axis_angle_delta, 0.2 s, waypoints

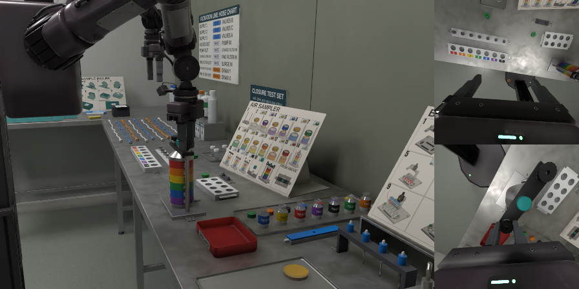R 390 -176 210, 0 0 -100, 84 55 0, 26. L 435 270 366, 0 0 -100, 0 -100 0, 110. Base. Camera 22 -1150 454, 42 88 -23, 90 -43 1

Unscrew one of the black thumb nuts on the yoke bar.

right position: -0.1 0.0 0.0; rotation: 0.00 0.00 1.00 25.2; gripper: 3.7
left position: -0.1 0.0 0.0; rotation: -0.38 -0.93 -0.02 0.1
base: 0.0 0.0 0.0
